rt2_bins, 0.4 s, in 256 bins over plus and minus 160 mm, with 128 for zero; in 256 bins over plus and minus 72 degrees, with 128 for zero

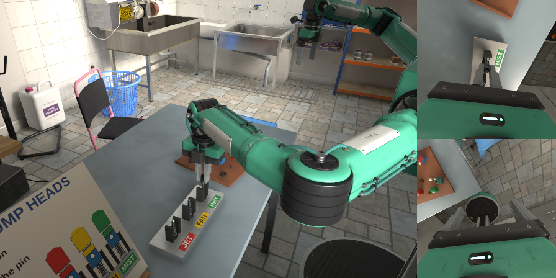R 549 -171 317, 0 0 -100, 0 -100 0, 110. L 495 520 105, 1 -1 -100, -96 -28 -1, 14. Camera 30 1045 642, 56 -66 -50, -75 -66 3

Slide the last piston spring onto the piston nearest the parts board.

0 128 128 128 128 128 128 0 129 128 108 128 128 128 230
